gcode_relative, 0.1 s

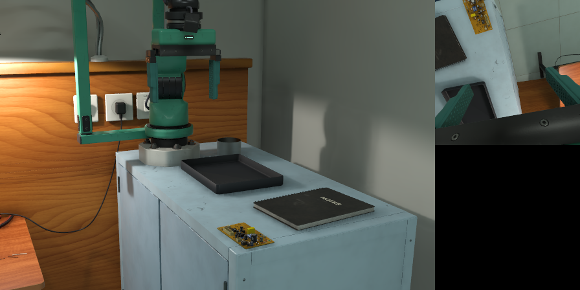R 451 -136 251, 0 0 -100, 0 -100 0, 110. Camera 1346 -501 380, -88 43 -23, 44 90 1

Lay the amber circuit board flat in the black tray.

G91 G1 X0.0 Y0.0 Z-0.1 A0.0 B0.0 C0.0 S105.7
